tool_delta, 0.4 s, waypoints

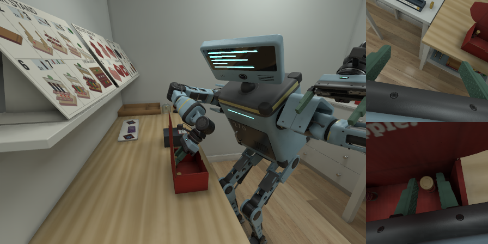R -41 428 643, -65 74 -14, -22 0 98, 30. L 375 140 417, -65 67 -35, -43 5 90, 110. Base. Camera 478, -1 35 93, 100 1 0

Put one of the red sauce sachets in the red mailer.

R525505441500500500500 L500500500 B500500500
